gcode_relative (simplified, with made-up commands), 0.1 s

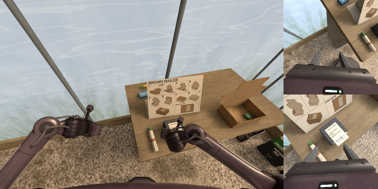R 386 -166 982, 46 -19 -87, -38 -92 0, 84. L 416 233 1016, 44 -18 -88, -38 -93 0, 56. Base. Head 0 49. Camera 131 3 1624, 65 0 -76, 0 -100 0

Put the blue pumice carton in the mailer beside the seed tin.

M100 (base) -0.3 9.0 -0.1
